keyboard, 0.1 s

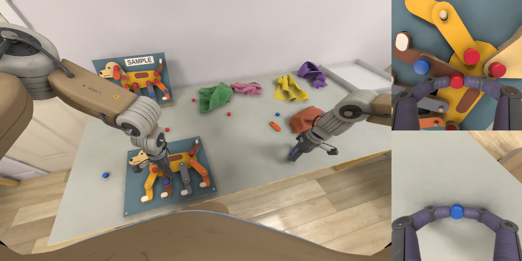R 443 555 268, 0 100 0, -67 0 -74, 14, tips 0 -16 129, 0 15 129. L -124 523 191, 0 100 0, -65 0 76, 16, tips 0 17 129, 0 -16 129. Base. Head 0 53. Camera 553, 0 80 59, 100 0 0

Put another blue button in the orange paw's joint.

R> x14 L> z7 thumb 0 3 0 index 0 -2 0
